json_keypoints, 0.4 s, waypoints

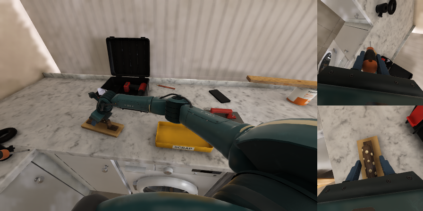R 649 50 58, 42 42 -80, 70 -71 -1, 53. L 420 272 248, 64 0 -77, 76 -10 64, 32. Base. Head -28 39. Camera 105 -40 521, 68 -36 -64, -47 -88 0
{"right": {"points": [598.2, -1.2, 154.1, 623.3, 75.8, 58.2, 674.6, 23.3, 57.6]}, "left": {"points": [343.2, 271.7, 339.4, 440.4, 269.0, 264.3, 400.5, 274.1, 230.7]}, "base": [0.0, 0.0, 0.000], "head": [-0.490, 0.689]}

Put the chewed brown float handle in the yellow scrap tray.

{"right": {"points": [598.2, -1.2, 155.1, 641.8, 56.8, 59.0, 656.0, 42.3, 58.9]}, "left": {"points": [343.0, 271.7, 339.5, 427.9, 270.6, 254.2, 412.7, 272.5, 241.3]}}
